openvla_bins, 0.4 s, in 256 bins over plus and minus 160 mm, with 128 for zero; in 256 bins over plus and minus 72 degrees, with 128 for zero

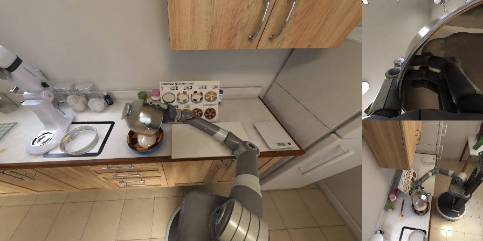R -183 -60 648, -82 -14 -55, -47 71 53, 3, tips 0 -48 188, 30 -18 136, 0 -22 134, -30 -15 139. Base. Head 11 47. Camera 694, 0 -68 -73

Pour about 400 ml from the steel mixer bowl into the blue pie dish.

134 124 127 126 125 131 0 128 128 128 128 128 128 128 128 128 128 128 128 128 128 128 128 128
